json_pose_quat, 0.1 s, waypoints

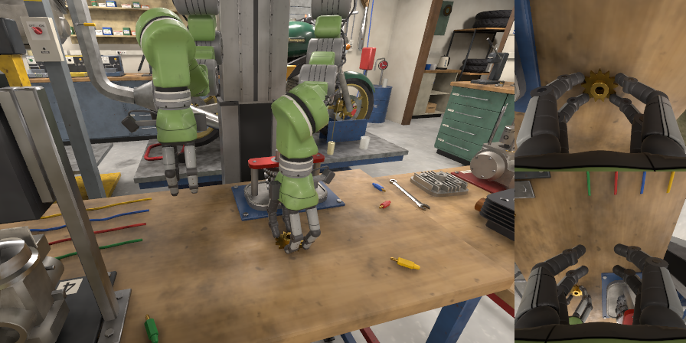R 429 -274 121, 0 0 -100, -100 1 0, 40, tips 19 -28 146, 18 28 147, -18 28 146, -18 -28 147. L 525 -75 16, 0 0 -100, 98 18 0, 44, tips 19 28 147, 18 -31 147, -18 -25 147, -18 23 147. Base. Camera 909 -245 363, -87 22 -43, 25 97 0
{"right": {"position": [0.429, -0.274, 0.121], "rotation": [0.000, -0.705, 0.709, -0.003], "gripper": 0.040, "thumb": [0.019, -0.028, 0.146], "index": [0.018, 0.028, 0.147], "middle": [-0.018, 0.028, 0.146], "ring": [-0.018, -0.028, 0.147]}, "left": {"position": [0.525, -0.075, 0.016], "rotation": [0.002, 0.641, 0.768, 0.001], "gripper": 0.044, "thumb": [0.019, 0.028, 0.147], "index": [0.018, -0.031, 0.147], "middle": [-0.018, -0.025, 0.147], "ring": [-0.018, 0.023, 0.147]}, "base": [0.000, 0.000, 0.000]}

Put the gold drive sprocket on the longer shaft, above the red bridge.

{"right": {"position": [0.429, -0.273, 0.121], "gripper": 0.041, "middle": [-0.018, 0.027, 0.147], "ring": [-0.018, -0.027, 0.147]}, "left": {"position": [0.525, -0.076, 0.015], "rotation": [0.002, 0.647, 0.763, 0.001], "gripper": 0.018, "thumb": [0.019, 0.017, 0.144], "index": [0.018, -0.016, 0.144], "middle": [-0.018, -0.013, 0.144], "ring": [-0.018, 0.012, 0.144]}}
